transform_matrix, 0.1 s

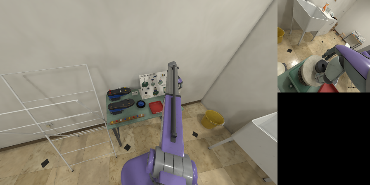R 605 -479 239, 1 -1 -100, -96 -28 0, 58, tips 15 11 122, 23 83 123, 6 84 123, -9 32 78, -18 32 71. Base. Camera 34 143 881, 67 -23 -70, -33 -95 0
matrix: 0.283 -0.959 0.007 0.605 -0.959 -0.283 -0.010 -0.479 0.012 -0.004 -1.000 0.239; gripper: 0.058; thumb: 0.015 0.011 0.122; index: 0.023 0.083 0.123; middle: 0.006 0.084 0.123; ring: -0.009 0.032 0.078; little: -0.018 0.032 0.071
base: 0.000 0.000 0.000

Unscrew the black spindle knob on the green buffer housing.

matrix: 0.283 -0.959 0.007 0.606 -0.959 -0.283 -0.010 -0.479 0.011 -0.004 -1.000 0.239; gripper: 0.046; thumb: 0.015 0.017 0.122; index: 0.023 0.075 0.123; middle: 0.006 0.077 0.123; ring: -0.008 0.031 0.077; little: -0.018 0.033 0.071
